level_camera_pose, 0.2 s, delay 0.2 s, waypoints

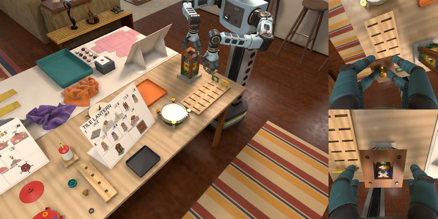R 187 912 1461, 0 100 -1, -69 0 72, 112, tips 19 -66 131, 19 66 131, -19 66 131, -19 -66 131. L 277 887 1194, 0 100 0, -47 0 89, 33, tips 19 25 131, 19 -25 131, -19 -14 129, -19 14 129. Base. Camera 1157, -1 72 69, 100 1 0
R547728615500600499431500572112t500500500i500500500m500500500r500500500 L569722548500600500453500589033t500500500i500500500m500500500r500500500 B500500500

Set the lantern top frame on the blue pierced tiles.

R544726618499600500431500572112i500499500m500499500r500502500 L567722553500600500453500589034m500516492r500484492
